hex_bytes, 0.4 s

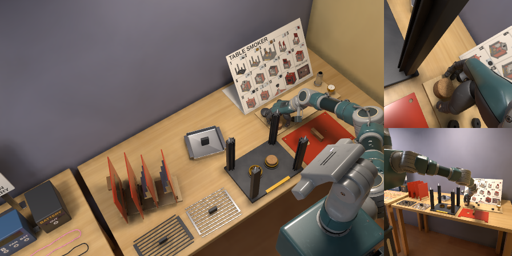R 264 1439 1051, -1 100 0, -93 -1 36, 59, tips 15 10 124, 24 83 125, 6 84 125, -10 40 66, -21 39 60. Base. Camera 1477, -7 81 59, 100 9 0

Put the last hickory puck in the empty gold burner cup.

800800800800800800BAA80184B8017FA7AD7FB8007B0801800800800800800800800800800
